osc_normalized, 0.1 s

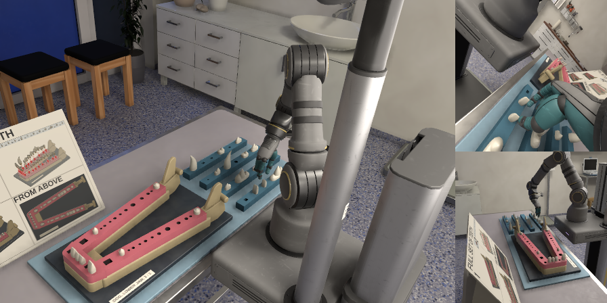R 273 -169 889, 0 1 -100, 0 100 1, 13, tips 13 21 104, 13 58 105, 6 36 62. Base. Camera -247 708 1608, 51 -67 -54, -77 -64 7

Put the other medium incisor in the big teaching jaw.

[0.000, 0.000, 0.000, 0.000, 0.000, 0.000, 0.66, 0.000, 0.000, 0.000, 0.000, 0.000, 0.000, 0.000, 0.000, 0.000, 0.000, 0.000, 0.000]
